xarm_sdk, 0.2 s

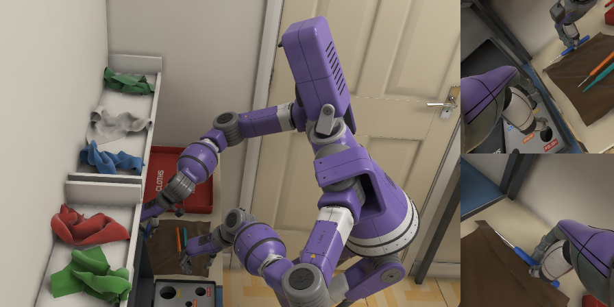R 609 19 41, 1 0 -100, 100 8 1, 8, tips 15 35 124, 21 60 125, 4 57 125, -13 54 121. L 435 198 112, 0 0 -100, -100 7 0, 30, tips 16 -24 125, 21 -69 125, 4 -69 125, -13 -70 122. Base. Camera 472 1266 1305, -7 -80 -59, -100 1 9
right.set_servo_cartesian([608.6, 19.1, 40.9, 179.3, -0.1, 94.8])
right.set_gripper_position(72)
right.move_thumb(14.7, 35.3, 123.9)
right.move_index(20.7, 59.7, 124.8)
right.move_middle(3.6, 57.0, 125.4)
right.move_ring(-12.7, 54.2, 121.2)
left.set_servo_cartesian([435.5, 197.6, 112.5, 179.9, -0.1, -94.2])
left.set_gripper_position(263)
left.move_thumb(15.5, -24.5, 124.6)
left.move_index(21.1, -69.2, 125.3)
left.move_middle(3.6, -69.2, 125.4)
left.move_ring(-12.6, -70.0, 121.7)
base.move(0.0, 0.0, 0.0)

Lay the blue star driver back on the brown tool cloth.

right.set_servo_cartesian([579.3, 16.1, 40.9, 179.8, -0.1, 96.3])
right.set_gripper_position(0)
right.move_thumb(15.0, 44.5, 120.9)
right.move_index(20.2, 54.5, 123.3)
right.move_middle(3.9, 52.4, 123.5)
right.move_ring(-12.6, 54.0, 121.2)
left.set_servo_cartesian([435.4, 197.6, 112.6, 179.9, -0.1, -94.2])
left.move_thumb(15.4, -24.4, 124.6)
left.move_index(21.6, -69.0, 125.4)
left.move_middle(3.6, -69.3, 125.3)
left.move_ring(-12.6, -70.2, 121.7)
base.move(0.0, 0.1, 0.0)
